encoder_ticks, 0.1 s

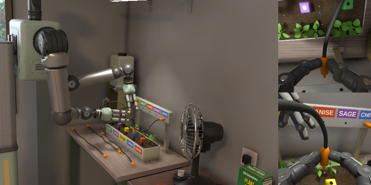R joints 7 -4 -63 74 72 -7 91, 563 3 192, 98 -18 -10, -16 -97 17, 7, tips 0 -13 143, 23 79 145, 0 12 144, -23 78 145. L joints 34 -8 -5 73 -21 -104 -71, 651 108 212, 8 0 -100, 16 99 1, 4, tips 0 11 143, 23 -78 145, 0 -11 144, -23 -86 142. Torso joints 916. Base. Camera -318 -1597 751, 51 83 -22, 86 -51 5
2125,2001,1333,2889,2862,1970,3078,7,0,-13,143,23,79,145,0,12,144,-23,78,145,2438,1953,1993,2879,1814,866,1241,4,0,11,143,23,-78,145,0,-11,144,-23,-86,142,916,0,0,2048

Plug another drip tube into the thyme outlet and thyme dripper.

2125,2002,1333,2890,2862,1970,3077,0,0,14,128,23,79,145,0,-26,118,-23,79,145,2437,1953,1993,2879,1814,866,1241,0,0,-15,128,23,-78,145,0,27,118,-23,-89,140,916,0,0,2048
